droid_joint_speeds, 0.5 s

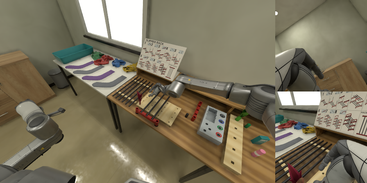R joints 74 37 -84 78 -121 25 -93, 701 51 167, -3 62 -78, 100 3 -2, 14, tips 15 30 134, 16 72 135, 7 47 80, -11 43 71. L joints -29 50 1 130 -38 -89 98, 353 637 261, 34 64 -68, -15 -68 -72, 14, tips 15 -29 134, 17 -72 135, 7 -47 80, -11 -44 71. Torso joints 749. Base. Camera 135 20 712, 71 16 -69, 22 -98 0

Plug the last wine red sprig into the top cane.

[-0.08, -0.29, -0.04, -0.27, -0.18, -0.02, -0.03, 0.87, 0.000, 0.000, 0.000, 0.000, 0.000, 0.000, 0.000, 0.000, 0.000, 0.000, 0.000, 0.000, 0.00, 0.00, 0.00, 0.00, 0.00, 0.00, 0.00, 0.86, 0.000, 0.000, 0.000, 0.000, 0.000, 0.000, 0.000, 0.000, 0.000, 0.000, 0.000, 0.000, 0.000, 0.000, 0.000, 0.000]
